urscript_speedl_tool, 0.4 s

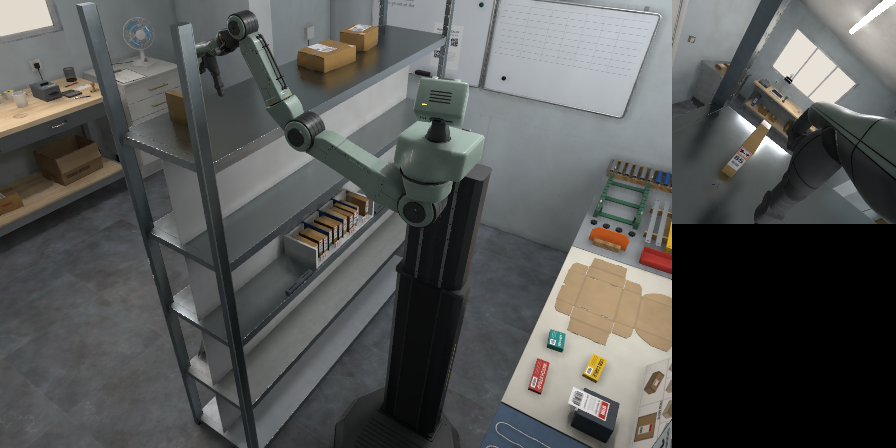R -422 539 1517, -21 97 14, -84 -25 48, 99, tips 20 -20 145, 27 50 77, 5 147 146, -13 45 71. Base. Camera 1440, 0 58 81, 100 -1 0

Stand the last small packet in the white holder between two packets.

speedl(in_tool([-0.019, 0.043, 0.097, 0.00, 0.00, 0.00]), a=5)
rq_move(35)
set_thumb([0.000, 0.000, 0.000])
set_index([0.000, 0.000, 0.000])
set_middle([0.000, 0.000, 0.000])
set_ring([0.000, 0.000, 0.000])
set_base([0.000, 0.000, 0.000])
